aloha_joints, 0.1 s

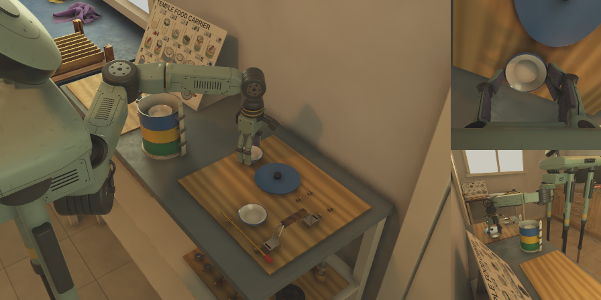R joints -55 100 95 92 81 85 30, 772 90 817, 0 0 -100, -91 -41 0, 78. Torso joints 614. Base. Camera 36 -776 1742, 46 63 -63, 80 -59 0
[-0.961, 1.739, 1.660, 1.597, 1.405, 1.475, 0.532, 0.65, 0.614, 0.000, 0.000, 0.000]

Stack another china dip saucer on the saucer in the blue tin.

[-0.964, 1.772, 1.628, 1.590, 1.373, 1.507, 0.538, 0.63, 0.614, 0.000, 0.000, 0.000]
